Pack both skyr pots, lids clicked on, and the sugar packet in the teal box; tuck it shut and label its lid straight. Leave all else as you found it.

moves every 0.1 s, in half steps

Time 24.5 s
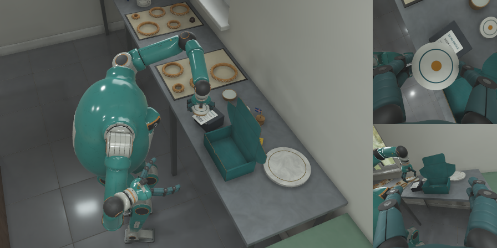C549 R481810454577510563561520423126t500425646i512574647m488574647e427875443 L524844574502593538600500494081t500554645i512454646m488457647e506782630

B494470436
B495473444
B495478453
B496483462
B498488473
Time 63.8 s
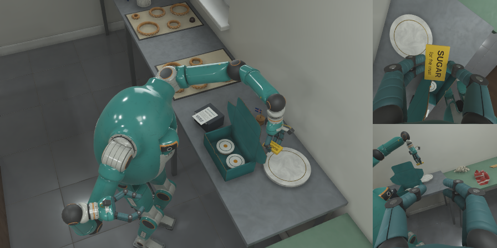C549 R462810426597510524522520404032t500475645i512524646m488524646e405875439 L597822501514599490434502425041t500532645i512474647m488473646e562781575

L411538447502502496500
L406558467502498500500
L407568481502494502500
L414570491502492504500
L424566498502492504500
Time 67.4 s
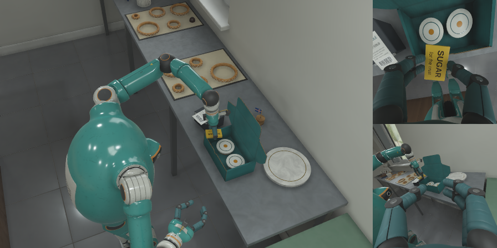C549 R514810422551510585583519448032t500475645i512524646m488524646e465875391 L539846541513599505512503401041t500532645i512474647m488473646e483788596

L500500498
hold
hold
L518504493500502500500
L539510484500506500500
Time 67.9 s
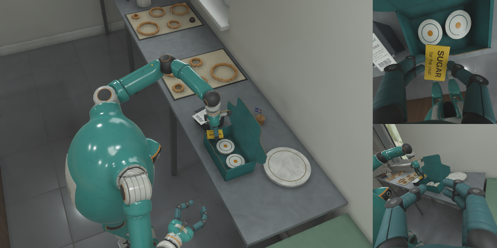C549 R514810422551510585583519448032t500475645i512524646m488524646e465875391 L541846540513599505511504401041t500532645i512474647m488473646e484788595

L557516475500508500500
L564518471500510500500
L555516477500508498500
L539512484500506498500
L520506493
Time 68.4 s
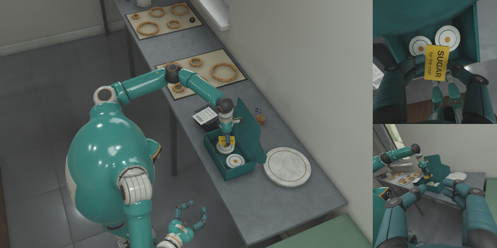C549 R514810422551510585583520448032t500475645i512524646m488524646e465875391 L554850534513599504504504400041t500532645i512474647m488473646e491793583

L508502496
hold
hold
hold
L508516504
L516536507
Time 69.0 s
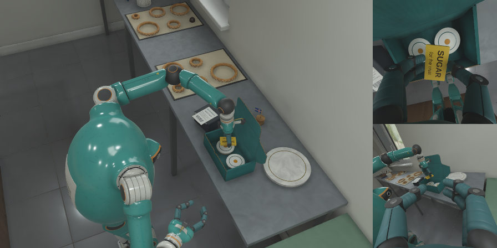C549 R514810422551510585583519448032t500475645i512524646m488524646e465875391 L556851534514599504504504400041t500532645i512474647m488473646e491793582

L522558509
L524570509
L518576507
L508572502
L502558500500498500500
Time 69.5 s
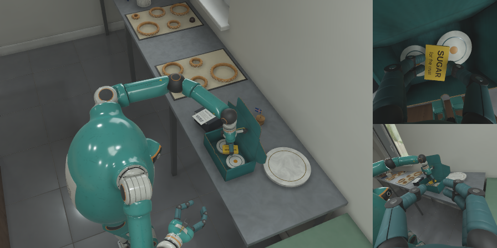C549 R514810422551510585583520448032t500475645i512524646m488524646e465875391 L560869536514599504504504400041t500532645i512474647m488473646e493804579

L500544500
L500532500
L500526500
L500516500
hold
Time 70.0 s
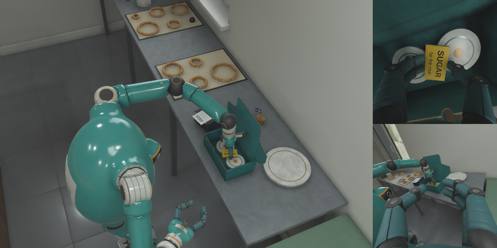C549 R514810422551510585583519448032t500475645i512524646m488524646e465875391 L560877536514599504505504400041t500532645i512474647m488473646e494808579

L500502500
hold
Lt500497500i500504499m500501500
Lt500499500i500501500
L500500500t500501500i500499500m500499500
Lt500502500i500498500m500498500
Lt500504500i500497500m500496500
Lt500505500i500496500m500495500
Lt500505500i500496500m500495500
Lt500504500m500496500
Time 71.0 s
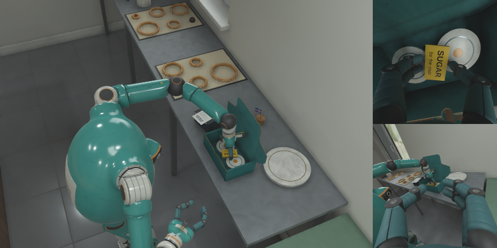C549 R514810422551510585583520448032t500475645i512524646m488524646e465875391 L560877536513599504505504400052t500537645i512469647m488468646e494808579

hold
Lt500502500m500499500
Lt500501500
Lt500499500
L500494500i500497500m500499500
L500480500t500497500
L500460500i500497500
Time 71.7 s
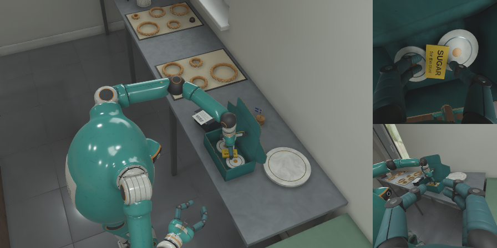C549 R514810422551510585583519448032t500475645i512524646m488524646e465875391 L560874536514599504505504400054t500537645i512466647m488466646e494807579

L498440500m500499501
L494428498
L484426493
L477430489
L477446489
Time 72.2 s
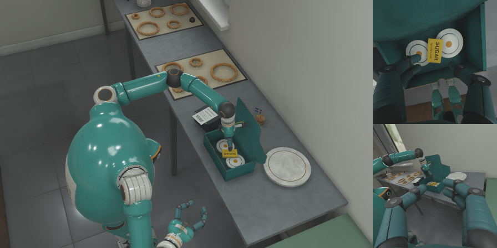C549 R514810422551510585583519448032t500475645i512524646m488524646e465875391 L557856535514599504505504400054t500536645i512465647m488465647e492797581

L480464493
L488482495
hold
hold
hold
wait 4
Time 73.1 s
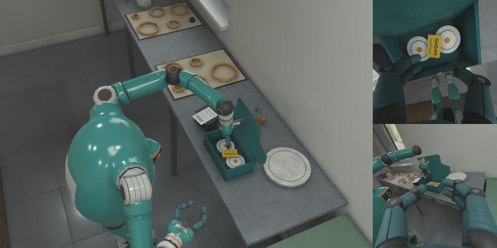C549 R514810422551510585583520448032t500475645i512524646m488524646e465875391 L554852534513599504505504400054t500536645i512465647m488465647e491794582

R515510513498500504500 L500488500502506498500t500492500i500509500m500509500
R533520528493502510500 L500472502504514498500t500497500i500502500m500502500
R552530545491502518500 L500456504506520498500t500488498i500509498m500509498
R565538558487500521500 L500444506508524496500t500495500i500505500m500506500
R570542568483500525500 L498432506510528497500m500505500
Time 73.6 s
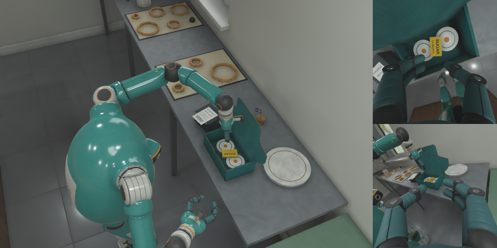C549 R526818432549524584580526446032t500475645i512524646m488524646e469874391 L554842535517598507489509401036t500527645i512473646m488474646e490789582

R570544574478498529500 L498424506512534497500i500500501m500500501
R568544582474496531500 L500420506514536497500t500490497i500508498m500507498
R563542587470494532500 L502420508516538497500t500498500i500502500m500502500
R557540593468492532500 L503420510516538499500t500494499i500506499m500506499
R551540597468494530500 L507424510516538499500t500503502i500498501m500498501
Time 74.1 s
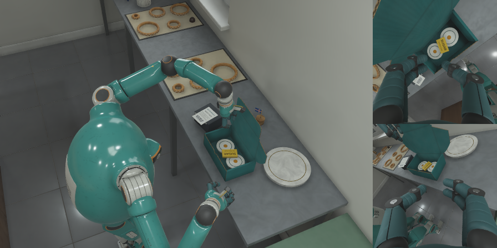C549 R543830455533556576574534442032t500475645i512524646m488524646e487860383 L555820537522597514457523413026t500522644i512478646m488478646e488778580

R545542599471502526500 L511428511516538499500t500503501
R541546598471512520500e595430517 L517436511516540499500
R537550598473518517500e594440535 L527446515516540497500m500499500
R535550600475522513500e595452555 L537458518516540495500
R533552598477526511500e592468577 L545468520514540493500
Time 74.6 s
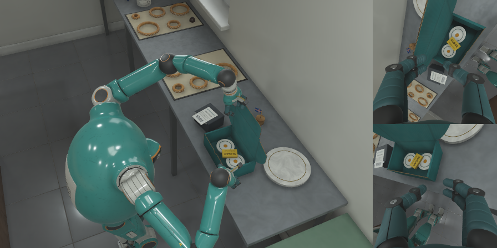C549 R553844481529578555559530425032t500475645i512524646m488524646e513843390 L562805541531593519430535438032t500525645i512476647m488476646e487771574

R531552598478528507500e587484599 L551474523514538493500
R529552594478526505500e576496610 L551482523512536493500
R525546587480526503500 L547488519510532493500
R519536565486520503500 L535494514508522494500
R512522543492514502500 L524494509506514494500
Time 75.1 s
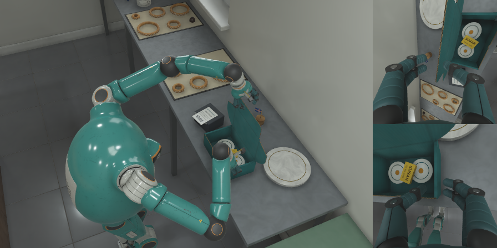C549 R560856502535587534540519410032t500475645i512524646m488524646e531841416 L574801546540590518418544463032t500525645i512476647m488476646e488771571

R505512520496508500500 L514496505502508496500
R502506508 L508500500500504498500
L502502500500502500500
R500500500500500500500
L500500500
hold
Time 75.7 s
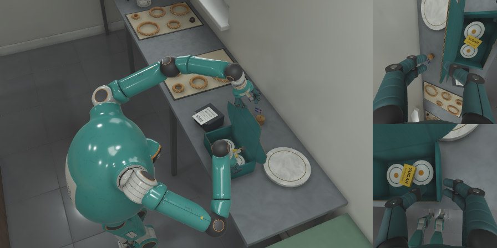C549 R561857504536588532538517409032t500475645i512524646m488524646e533841420 L575801546542589517418545466032t500525645i512476647m488476646e488772570

R500504500t500503500i500497500m500497500 L500502500t500496500i500504500m500504500
R500522500t500504500i500496500m500496500 L496516504i500505500m500505500
R500542500500502500500t500504500 L492532508t500496500i500505500
R498548500t500504500i500496500m500496500 L494542508t500496500i500505500m500505500
R498542502t500504500i500496500m500496500 L496542504t500496500i500505500m500505500
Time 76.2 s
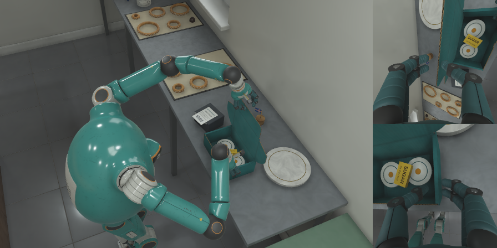C549 R561864504536588531537517409024t500479645i512520646m488520646e531845419 L574807547542589517418545466022t500520645i512481647m488481646e488774575

R500526500t500504500 L498540502t500496500i500505500m500505500
Rt500504500i500496500m500496500 L500534500t500496500i500505500m500505500
Rt500504500i500496500m500496500 L500520500t500496500i500505500m500505500
Rt500504500i500496500m500496500 Lt500496500i500505500m500505500
Rt500504500i500496500m500496500 Lt500496500i500505500m500505500
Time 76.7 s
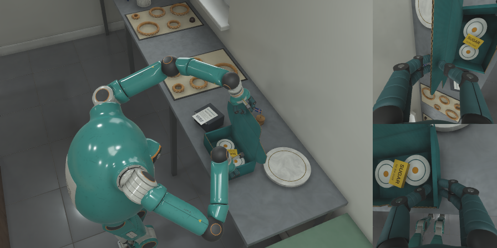C549 R561868504536588531537517409013t500485645i512514646m488515646e530846418 L574814548542589517418545466009t500514645i512488647m488488647e488777578

Rt500504500i500496500m500501500 L500500500t500496500i500505500m500505500
Rt500504500i500496500 Lt500496500i500505500m500505500
Rt500504500i500501500 L500502500502500498500t500496500i500505500m500505500
Rt500503499i500497499m500496499 L500502500507498486500t500497498i500503498m500503498
Rt500509495i500491496m500490497 L498502500511498473500t500490495i500509496m500508496
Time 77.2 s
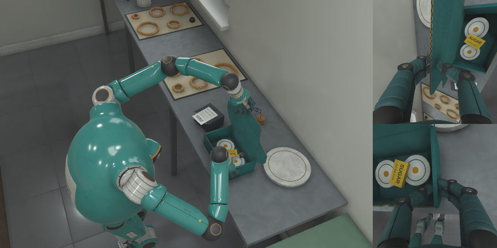C549 R561867504536588531537517409008t500489645i512514647m488516646e530846418 L574814548545587519420549466001t500511646i512493647m488493647e488777579

Rt500515492i500485494m500485495 L496504500516500463500t500484491i500514493m500513493
Rt500516491i500485493 L496504500518500457500t500483491i500514493m500514493
Rt500516492i500485494m500487495 L492504498518500455500i500515493m500515493
L490506495518500455500i500515492m500515492
L486510493518500455500t500484493i500516492m500516492
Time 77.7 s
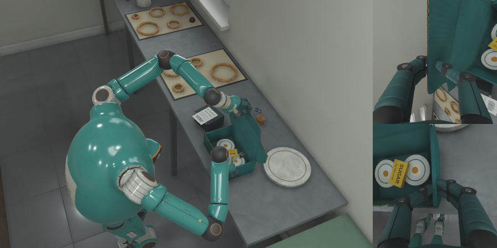C549 R561868504536588531537517409005t500490645i512511646m488513646e530846418 L573815547574560531444580477000t500509644i512492647m488492647e483775588

Ri500486494 L482514493518498455500t500485493
L476520491518498457500
L471530488516500459500
L467544486512500469500
L471558488507498482500t500487494i500518491m500518491
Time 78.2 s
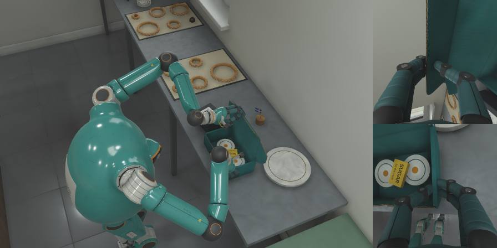C549 R561868504536588531537517409005t500490645i512511646m488513646e530846418 L566819544590525537478597490000t500505642i512491647m488491647e485780587

L488568495507498488500t500490496i500519490m500519490e521534479
L510576505507498490500t500492497m500520490e522524467
L525572511507498488500e522514457
L529560512507500490500t500489494m500518491e520506455
L512518505500500502500t500486493i500516492m500517492e504476470
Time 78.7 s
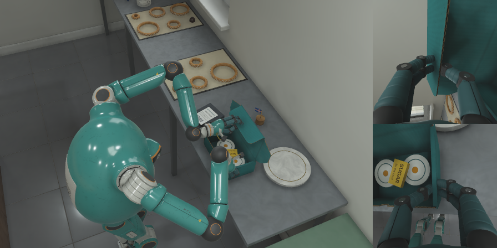C549 R561868504536588531537517409005t500490645i512511646m488513646e530846418 L568835545592511538490599496000t500510645i512493646m488493646e490785579

L490480495495500516500e486450493
L478462491493500520500
L480464491493500518500t500484492i500514493m500514493
L488476493495498512500
hold
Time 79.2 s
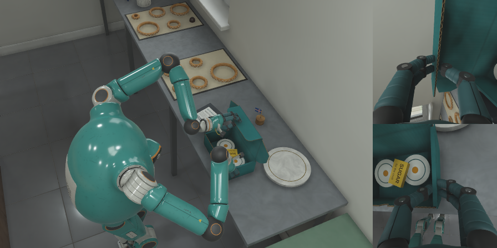C549 R561868504536588531537517409005t500490645i512511646m488513646e530847418 L564828544590524537478597491000t500509644i512494646m488494646e486774579

R500500500 L502500500500500502500
L502500500
Rt500513494i500489496m500491497 Lt500489495i500511495m500511495
Rt500504498i500496499m500497499 L498492498498500506500t500496498i500504498m500504498
Rt500499500i500501500m500501500 L496482498495500510500t500501500i500499500m500499500
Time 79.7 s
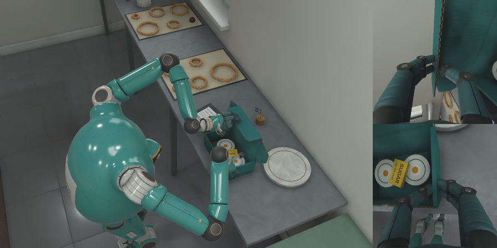C549 R561868504536588531537517409005t500490645i512511646m488513646e530847418 L564827544589526537476597490000t500509644i512493646m488493646e486773580

Rt500498500i500502500m500502500 L500478500496500508500t500502500i500498500m500498500
Rt500497500i500503500m500503500 L504482500498500506500t500504500i500497500m500497500
Rt500496500i500504500m500504500 L508484502t500504500i500496500m500496500
Rt500489500i500510500m500510500 L504484502500500502500t500513501i500487500m500487500
Rt500489500m500507500 L486480495498500506500i500486500m500486500
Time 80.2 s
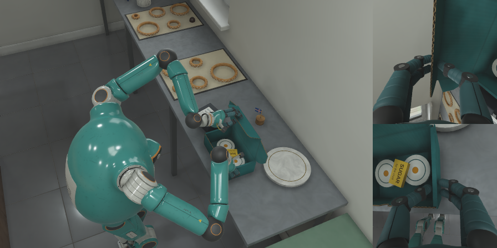C549 R561867504536588531537517409017t500483645i512517646m488519646e530847418 L564822544588531537471595488011t500515645i512487646m488487646e483769581

R500496500m500505500 L467472486495500510500t500509501m500489500
R500478500 L451464485489498511500t500504500
R500458500 L441462489479494513500t500502500
R502444498500496500500 L436470505461488510500
R506438496498488498500e514470505 L435480523446482507500
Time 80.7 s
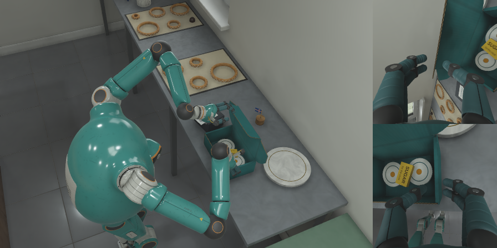C549 R561860504536588532538517409031t500475645i512524646m488523646e532842419 L551814541583545533463588471031t500525645i512476646m488476647e476762587

R515438489496474494500e510466493 L436486537438478507500
R523438481495460490500e507458478 L442490545435478511500
R527442477493452490500e505458472 L453502564435484519500
R529442478493448490500e503460476 L466506580437490525500
R529446480495448488500 L479514597438498531500
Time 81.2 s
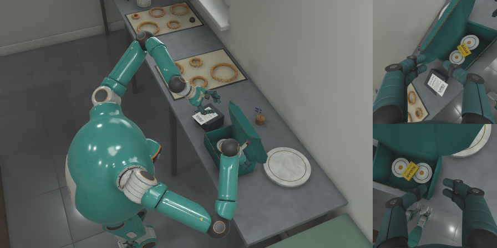C549 R566843499530587539569508428031t500475645i512524646m488523646e534832414 L536814555570570511463550422031t500525645i512476646m488476647e456767612

R531446482495448488500 L492518606442506535500
R535454484493450488500 L512522607454516534500
R541458488493450488500 L535522598471528526500
R546466492493448488500 L560524581493544516500
R552472499493448488500 L579526564512556507500
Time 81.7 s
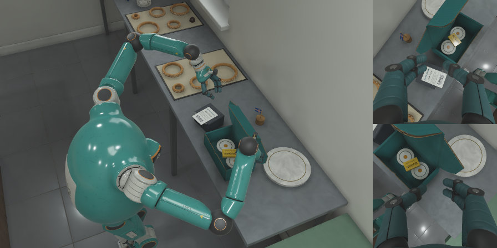C549 R576831495520587546594495467031t500475645i512524646m488523646e536823414 L542819581547585474439510421032t500525645i512476646m488476647e446781625

R558478505493448488500 L585526551520558501500e588526465
R562482509495448488500 L578526540522552499500
R561484513495450488500 L553528521516532497500
R559486513493452488500 L526530501508514496500
R543496512495464490500 L508520496504504498500
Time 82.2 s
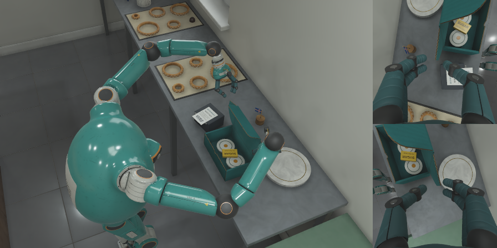C549 R592826498508588546598484514031t500475645i512524646m488523646e541814427 L558827588536589471415518451032t500525645i512476646m488476647e464787617

R525506513496476492500 L502510498
R512510509498488496500
R506504502
R502502500 L500500500
R500500502500500498500
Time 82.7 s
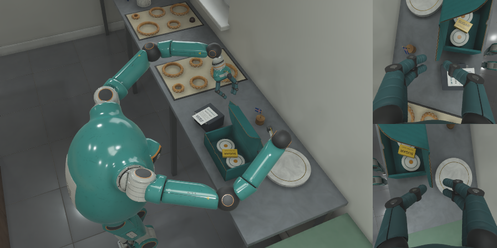C549 R595827499505589546595482525031t500475645i512524646m488523646e542812432 L558828588536589471415519451032t500525645i512476646m488476647e464788616

hold
R500502500500500500500
R502504500t500503500i500496500m500496500 L500504500t500496500i500504500m500504500
R500514506t500504500i500495500 L504516494t500495500m500505500
R495528512m500496500 L507528488t500495500i500504500
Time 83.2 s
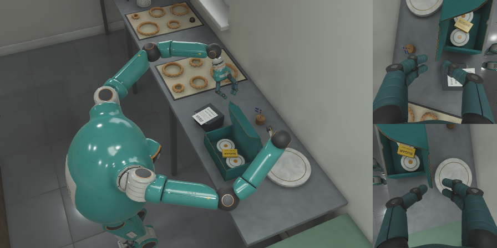C549 R595828500506589546595481525027t500477645i512521646m488521646e542813432 L558830588536589471415519451026t500522645i512479646m488479647e464788616

R495538516t500504500i500495500m500496500 L509536484500502500500t500495500i500504500m500505500
R495538518t500504500i500495500m500496500 L511538485t500495500i500504500m500505500
R495536518500502500500i500495500m500496500 L511536485t500495500i500504500m500505500
R497530514t500504500i500495500m500496500 L509530486t500495500i500504500m500505500
R498518508i500495500m500496500 L504518492t500495500i500504500m500505500
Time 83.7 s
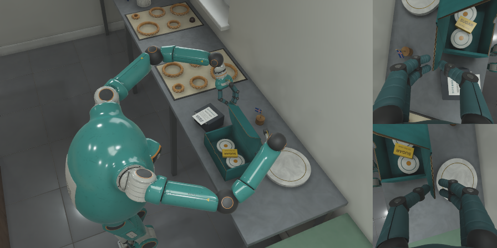C549 R594837505506589546595481524015t500483645i512514647m488516646e542819432 L561839584536589471414519452013t500515645i512484646m488486647e467793615

Rt500504500i500495500m500496500 Lt500495500i500504500m500505500
Rt500504500i500495500m500496500 Lt500495500i500504500m500505500
Ri500495500m500496500 Lt500495500i500504500m500505500
Rt500504500i500495500m500495500 Lt500495500i500504500m500505500
Rt500504500i500495500m500495500 Lt500501500i500504500m500500499
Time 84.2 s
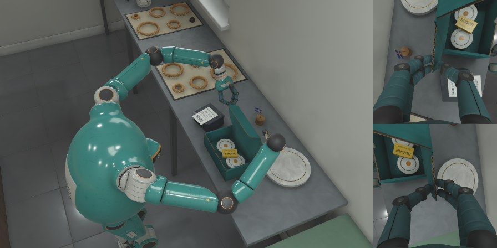C549 R594838505506589546595481524004t500487645i512507647m488510646e542819432 L561840583536589471414519452001t500508646i512490646m488491647e467793615

Rt500499500i500497500m500495500 Li500505500m500500499
R500500500500502500500t500501500i500499499m500499500 L500500500500498500500t500498499i500501500m500503499
R492500500502516504500t500506497i500495497m500497498e498512494 L494500494498486502500t500491497i500503498m500507498
R484500499502530506500t500513495i500492496m500494497e495518486 L487500489494472504500t500485493i500506496m500511496
R476500499502542508500t500515493i500489495m500490495e493518478 L481500483490458505500t500484492i500510495m500514494
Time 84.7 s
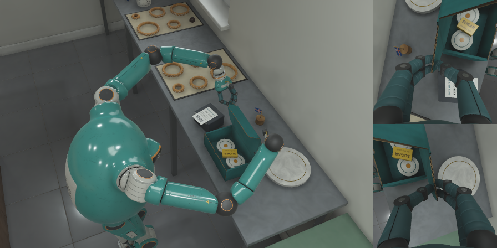C549 R593838505508589546597483517000t500489645i512505646m488507646e541821431 L560840583537589473418518446000t500508645i512492646m488491647e465792617

R472498499503548510500t500513494e493516476 L479498481490452505500
R470498500503550510500i500489495m500489495 L479498477490450505500t500486493
R470498504503550510500 L481498475490450505500m500515493e488470499
R467498510503552510500 L484498471492448506500i500508496
R469500514501552510500 L488498469492448506500
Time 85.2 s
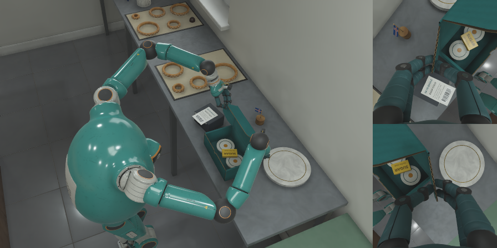C549 R586838504521589541594492468000t500491644i512505646m488507646e540824425 L555840578543589485453508412000t500507645i512492646m488491647e461785618

R469502516500552508500 L490500467492448506500
R471500516502552508500 L490502467494448506500
R471500518502550506500 L492502468496448504500
R473502521502550502500 L494504468496448500500
R475502523504552498500e507482516 L496506468496448496500
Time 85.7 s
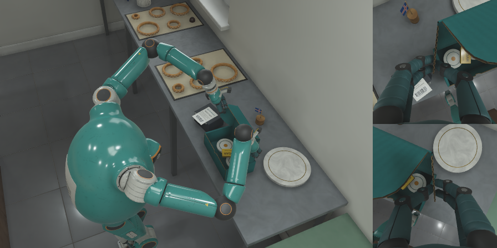C549 R579838508533590529569498428000t500491644i512505646m488506645e540825429 L552840570544590501499502400000t500507645i512492645m488492646e465779612

R475504523504552496500e507470512 L498508468498448494500
R473506521506552494500e507472518 L498510468500448492500
R473510521509550488500e507478520 L494512468503450488500
R469518514511542479500i500487494m500492496e503488510 L486522469507456478500
R464528506512534469500e502492500 L477530473512464469500
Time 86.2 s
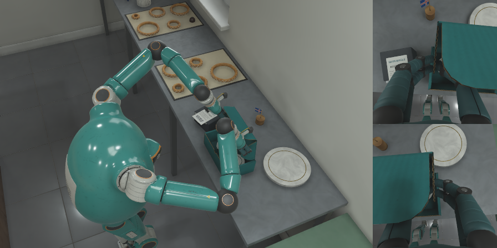C549 R572841512552584517530500405000t500491644i512506646m488506645e542819433 L550842563549584524543500410000t500507645i512492645m488492646e473775603

R462536498512524459500e499492490 L471540476518476461500
R462544494513514453500e499494490 L469548480524484457500
R466550492511506450500e500500496 L469552486526490457500
R472554491509502452500e502504508 L472554491526494459500
R480542493506500462500e503498514 L482540495522498467500
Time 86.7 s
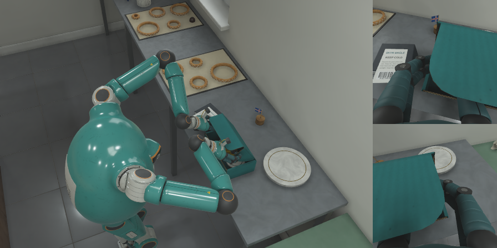C549 R563851510584553516517502402000t500491644i512506646m488506645e542818432 L542853558571553546555498416000t500507645i512492645m488492646e483782593

R486530499503498474500e507474524 L488528497515500477500
R490524499501498480500e510428545 L492522500513500485500e522518465
R496516496501500486500e506422542 L494516500509500490500e516506469
R502506496e501456522 L498504500504500494500
L500504500
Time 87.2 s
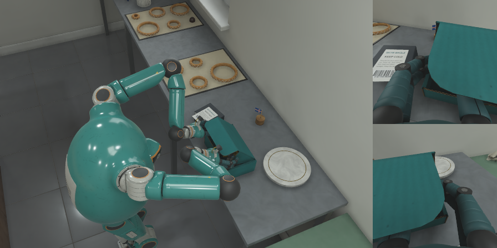C549 R561855509591538517518502402000t500491644i512506646m488506645e543806439 L540857558578538550554499416000t500507645i512492645m488492646e488786585

hold
Lt500487494i500508497
L500500500500500502500t500494498i500504499m500507498
L500500500498500504500t500501500i500500499m500499500
L500500500498500506500t500502500i500499500m500498500
